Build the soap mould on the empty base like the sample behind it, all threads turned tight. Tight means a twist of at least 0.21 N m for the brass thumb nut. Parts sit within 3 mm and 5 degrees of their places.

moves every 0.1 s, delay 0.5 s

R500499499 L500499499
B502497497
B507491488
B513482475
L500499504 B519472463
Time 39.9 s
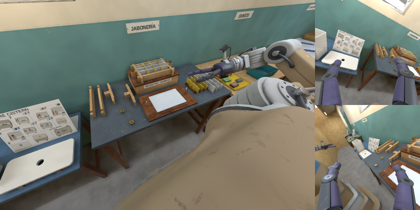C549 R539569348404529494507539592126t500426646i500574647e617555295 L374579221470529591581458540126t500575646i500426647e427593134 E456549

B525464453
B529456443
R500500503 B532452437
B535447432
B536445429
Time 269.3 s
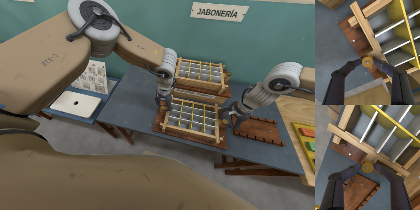C557 R589635306500600500476500597034t500475646i500525647e616542267 L506635328500600500575500433032t500525645i500476646e462531316 E515557

R500476494t500490501i500510500e501476498 L493476498t500510500i500490500
R501470488e504473493 L487471496e485482503
R503471476e512476484 L476471492
R506475465e515480478 L465475490
R508477459e518481472 L459477489
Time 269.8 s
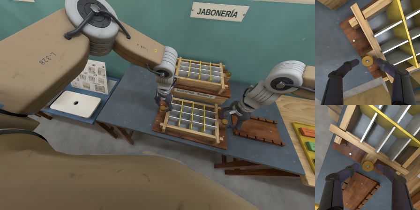C557 R589631306500600500476500597043t500470646i500529647e617539266 L506631328500600500575500433043t500530646i500470646e462529316 E515557

R508479458e518486470 L458479488
R508480459e515487470 L459481489
R507482464e511487473 L464483490
R505485471e509491477 L470486492
R504489478e506495483 L478489494
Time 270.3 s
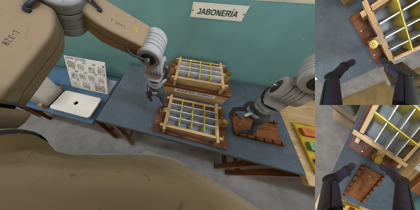C557 R592618293500600501476499597059t500462647i500538647e624526256 L493618325501600501575500433060t500538646i500462646e446517319 E515557

R502494488 L488494496
hold
hold
hold
hold
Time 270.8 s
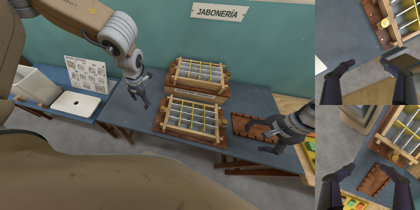C557 R596610276500600501476499597060t500462647i500538647e631521241 L476610321501600500575500433060t500538646i500462646e429510319 E515557

L498499499
hold
hold
hold
hold
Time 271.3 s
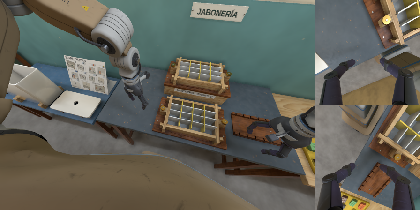C557 R596609275500600500476500597060t500462647i500538647e631520240 L475609321500600500575500433060t500538646i500462646e429510318 E515557

hold
hold
hold
hold
hold
hold
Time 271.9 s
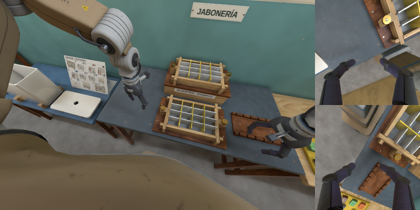C557 R596609275500600500476500597060t500462647i500538647e631520240 L475609321500600500575500433060t500538646i500462646e428510318 E515557

hold
L499499499
hold
hold
hold
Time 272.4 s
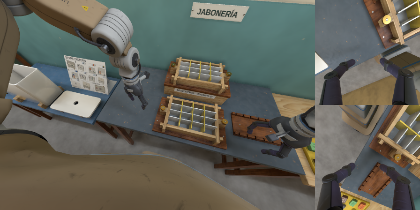C557 R596609275500600500476500597060t500462647i500538647e631520240 L475609321500600500575500433060t500538646i500462646e428510318 E515557

done
